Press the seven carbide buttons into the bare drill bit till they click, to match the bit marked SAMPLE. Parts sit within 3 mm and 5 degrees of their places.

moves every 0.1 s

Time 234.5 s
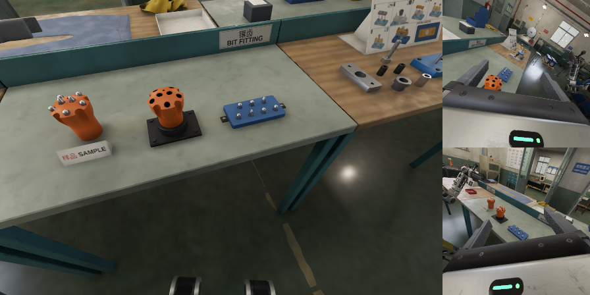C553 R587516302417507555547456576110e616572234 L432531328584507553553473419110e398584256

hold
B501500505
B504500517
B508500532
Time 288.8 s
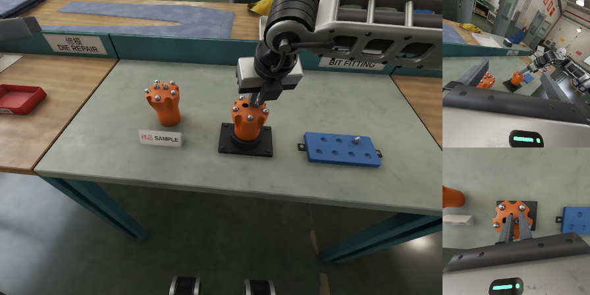C553 R520579344495592538599500513012e590526297 L432531328584507553553473419110e398584256

R500494500501500500507
hold
hold
R501498499
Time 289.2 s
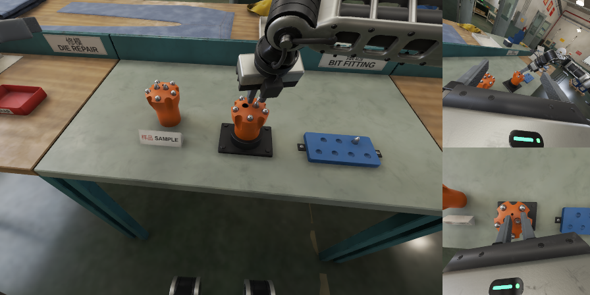C553 R520577345495592539599500513019e590526297 L432531328584507553553473419110e398584256

R502490499
R513488499
R530495498500502500500
R544502497500504500500
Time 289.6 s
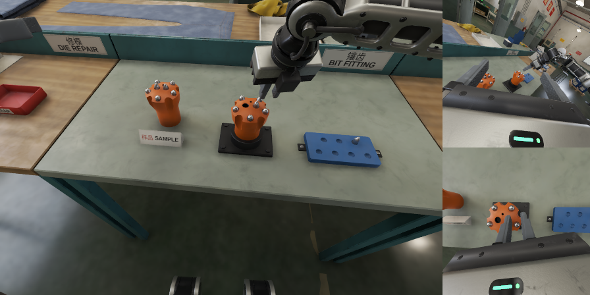C553 R529574344496592540599500511019e595524294 L432531328584507553553473419110e398584256

R550507496500505500500
R552510496500505500500e535502470
R552511496501505500500
R552512497501506500500
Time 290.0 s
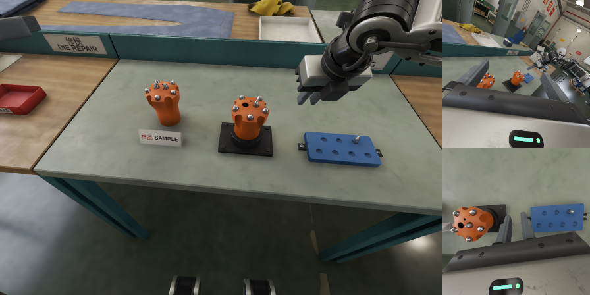C553 R552578342499591541600500503019e610525281 L432530328584507553553473419110e398584257

R552514497501507500500
R551515497501507500500
R551516496500506500500
R550519496500506499500
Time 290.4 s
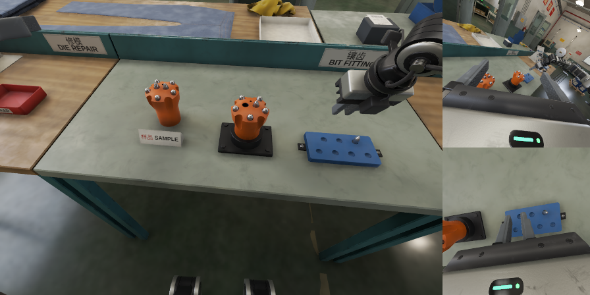C553 R574584341503591542600500493019e620529267 L432530328584507553553473419110e398584257

R548522497501505499500
R543524497501504500500e510503476
R535526497501504500500e506501484
R522525499e503504491
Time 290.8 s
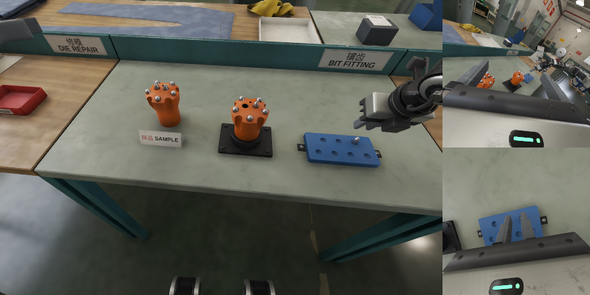C553 R591596340506590543599500487019e625531257 L432531328584507553553473419110e398584257

R510520500500501500500
R503512500
hold
R499501500
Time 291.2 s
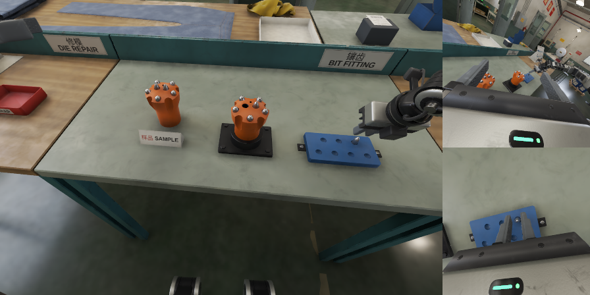C553 R593601340506590542599500486019e625533256 L432531328584507553553473419110e398584256

R499500500
hold
hold
R500507500
R500513501
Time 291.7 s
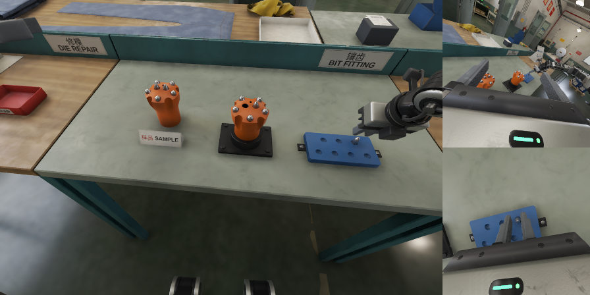C553 R593602340506590542599500486019e625534256 L432531328584507553553473419110e398584256

R500513501
R500508500
R500504500
hold
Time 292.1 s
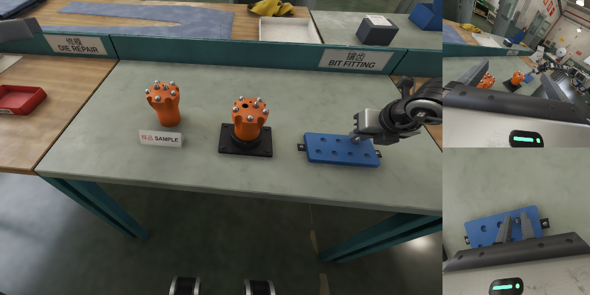C553 R593606340506590542599500486019e624535257 L432531328584507553553473419110e398584256

hold
hold
R500500500500500500491
hold
hold
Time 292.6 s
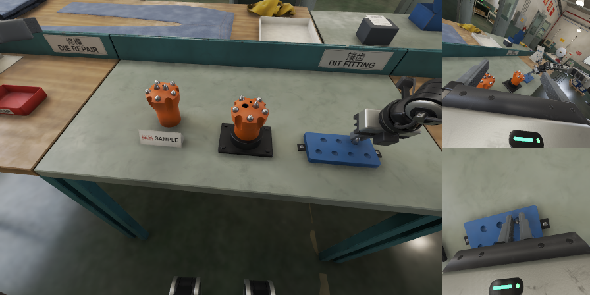C553 R593606340506590542599500486013e624535257 L432531328584507553553473419110e398584256

hold
R500495500
R500486500500500500497
R495475500500498500500
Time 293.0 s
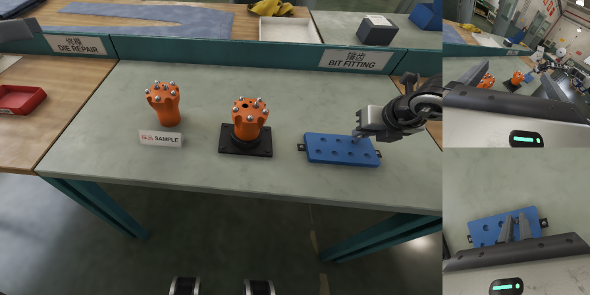C553 R592602340506590542599500487013e625534257 L432531328584507553553473419110e398584256

R487465501500494500500
R475462502500490500500
R464464502500487500500
R456468503500485500500e493490519
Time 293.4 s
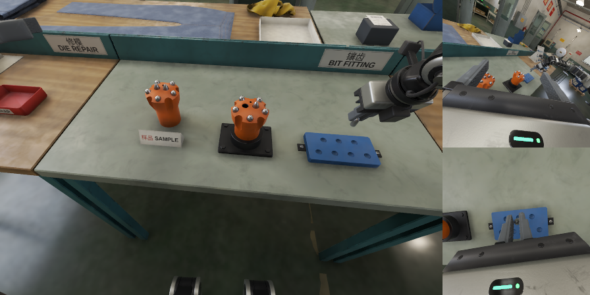C553 R580586341499590543600500503013e624531258 L432531328584507553553473419110e398584256

R453472504500483500500e491490523
R452477503500482500500e488492524
R451480503500482500500e486492525
R450483503500482500500
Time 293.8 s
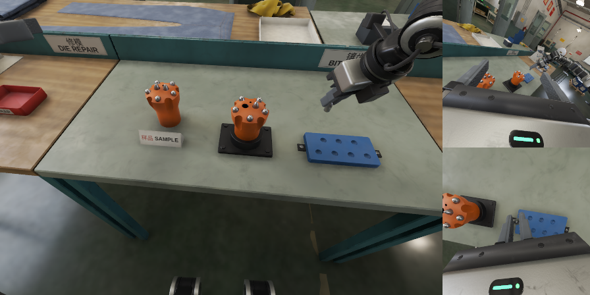C553 R558576342488590541595500530013e619526269 L432531328584507553553473419110e398584256

R449485503500481500500
R448486503500481500500
R448488503500482500500
R446490503500483501500
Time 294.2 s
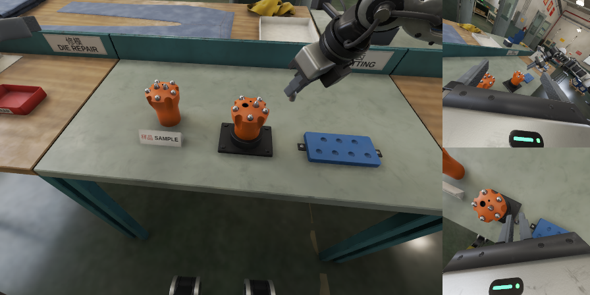C553 R535570343477590536583499555013e609524282 L432531328584507553553473419110e398584257

R446493503500484501500
R449498502500487500500e467496527
R456505502500490500500e470497522
R469510502500493500500
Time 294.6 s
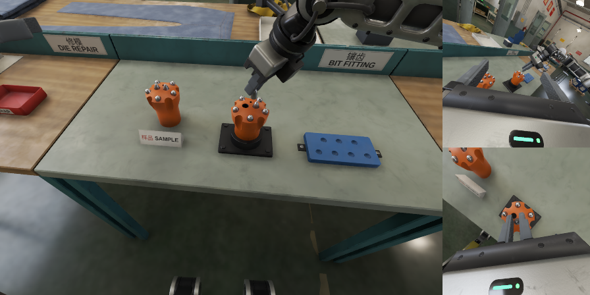C553 R515571344471591530572500570013e596523293 L432531328584507553553473420110e398584256

R485514501
R496511500500499501500
hold
hold
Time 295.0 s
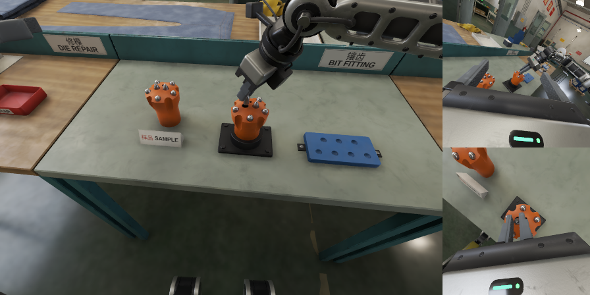C553 R512574344470591530571500571013e593525295 L432531328584507553553473419110e398584256

R500500500
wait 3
R500502500500500500493
R500504501500500500493
R500506501500500500494
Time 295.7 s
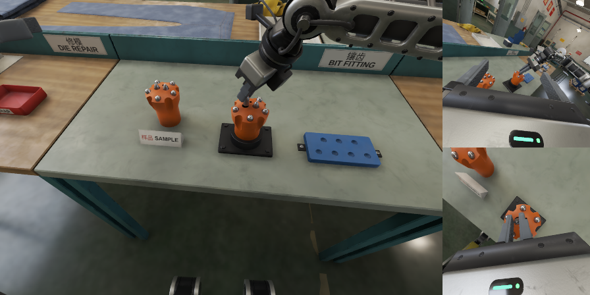C553 R512575345470590530571500571012e593526295 L432531328584507553553473419110e398584256

R499507500
R499508500
R500510500
R500510500
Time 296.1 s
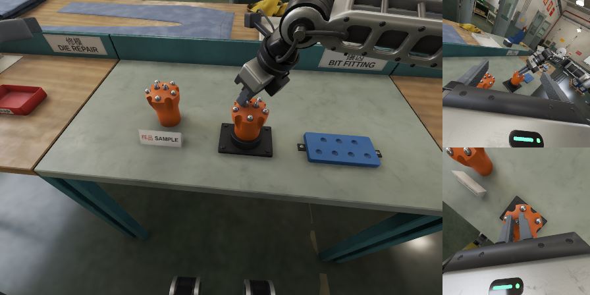C553 R512579345470591530571500571012e593528295 L432531328584507553553473419110e398584256

R500509500
R500510500
R501509500
R500502500
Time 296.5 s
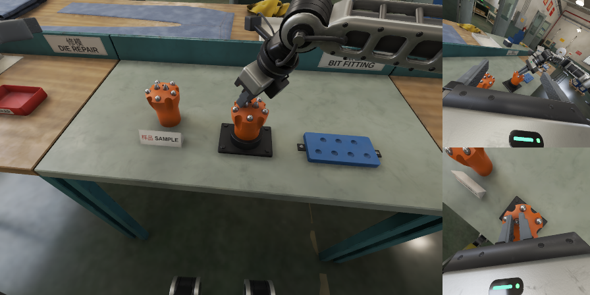C552 R512579345469590531570500571012e593528296 L432531328584507553553473419110e398584257

R500496500
R500494500
hold
hold
hold
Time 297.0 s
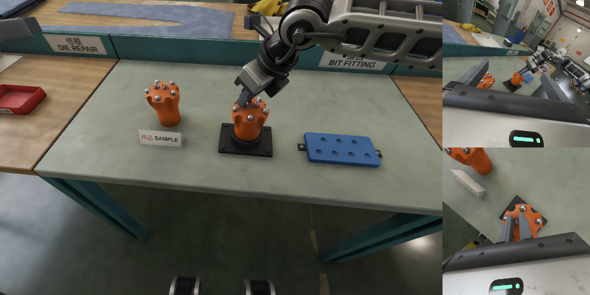C553 R512579345470591529570500571012e593528295 L432531328584507553553473419110e398584256

R500494500501500500510
R500494500501500500507
R501499498
R501496499
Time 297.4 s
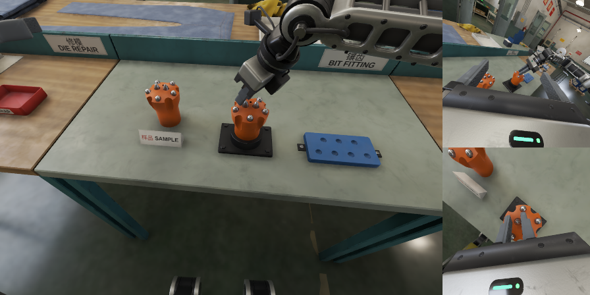C553 R512577345470590530570500571019e593527296 L432531328584507553553473419110e398584257

R502488498
R505479494500503500500
R510475489501506501500
R516475482502510501500
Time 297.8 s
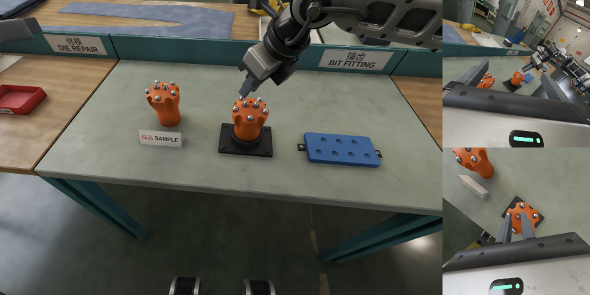C553 R514569342471590532574500568019e596523293 L432531328584507553553473419110e398584256

R521477476502513502500
R521482476501511502500
R518488479501508501500
R512493485500505500500
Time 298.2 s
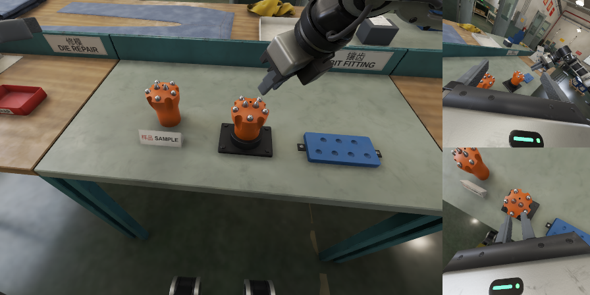C553 R523561332474588539584500555019e604520286 L432531328584507553553473419110e398584256

R508496491500503500500
R504498496
hold
hold
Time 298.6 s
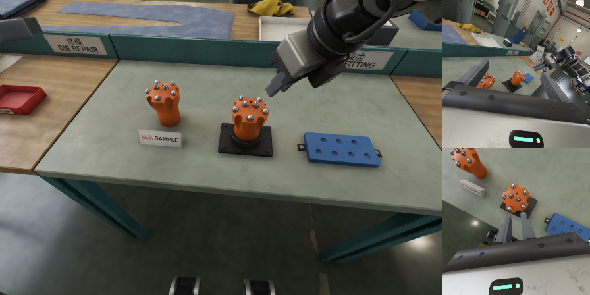C553 R525560330475588540585500553019e606519284 L432531328584507553553473419110e398584256

hold
hold
hold
hold
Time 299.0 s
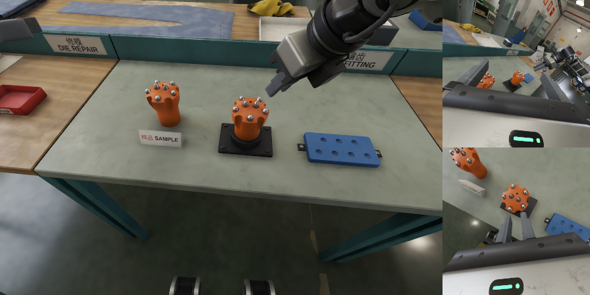C553 R525560330475588540585500553019e606519284 L432531328584507553553473419110e398584256

hold
hold
